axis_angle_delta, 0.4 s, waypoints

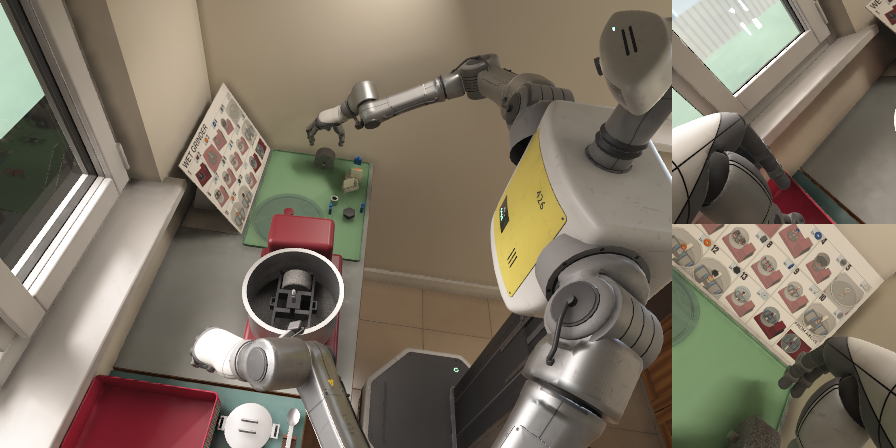R 530 -646 133, 0 -11 -99, 100 0 0, 81, tips 11 2 134, 26 100 136, 7 99 135, -11 44 71. L 632 221 272, 17 -6 -98, -93 34 -18, 14, tips 15 -29 134, 16 -72 136, 7 -47 80, -11 -43 71. Base. Camera 433 550 1101, 2 -65 -76, -99 -12 8

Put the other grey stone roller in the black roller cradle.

right position: 0.1 -2.1 -3.2; rotation: -0.93 -0.22 -0.29 0.5; thumb: 0.0 0.0 0.0; index: 0.0 0.1 0.0; middle: 0.0 0.0 0.0; ring: 0.0 0.0 0.0
left position: 0.0 0.0 0.0; gripper: 1.4; thumb: 0.0 0.0 0.0; index: 0.0 0.1 0.0; middle: 0.0 0.0 0.0; ring: 0.0 0.0 0.0
base: 0.0 0.0 0.0
